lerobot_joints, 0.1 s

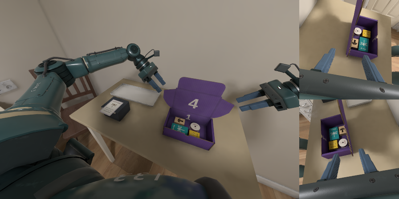R joints 99 41 -98 70 140 -74 -74, 552 -146 195, -7 70 -71, 99 10 0, 46. L joints 92 58 -86 88 128 -69 -58, 518 200 196, 8 -70 -70, -99 -12 0, 64. Torso joints 330. Base. Camera 104 41 469, 68 37 -64, 48 -88 0
{"right_j1.pos": 98.7, "right_j2.pos": 40.9, "right_j3.pos": -98.1, "right_j4.pos": 69.8, "right_j5.pos": 139.6, "right_j6.pos": -74.4, "right_j7.pos": -73.5, "right_grip.pos": 42, "left_j1.pos": 91.6, "left_j2.pos": 57.7, "left_j3.pos": -85.5, "left_j4.pos": 88.0, "left_j5.pos": 127.9, "left_j6.pos": -69.2, "left_j7.pos": -58.0, "left_grip.pos": 59, "t1.pos": 330.2, "forward.pos": 0.0, "left.pos": 0.0, "turn_left.pos": 0.0}

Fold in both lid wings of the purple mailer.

{"right_j1.pos": 98.2, "right_j2.pos": 40.3, "right_j3.pos": -98.2, "right_j4.pos": 70.0, "right_j5.pos": 139.4, "right_j6.pos": -73.5, "right_j7.pos": -73.4, "right_grip.pos": 27, "left_j1.pos": 92.6, "left_j2.pos": 57.2, "left_j3.pos": -87.8, "left_j4.pos": 88.2, "left_j5.pos": 128.5, "left_j6.pos": -67.6, "left_j7.pos": -58.3, "left_grip.pos": 28, "t1.pos": 329.1, "forward.pos": 0.0, "left.pos": 0.0, "turn_left.pos": 0.0}
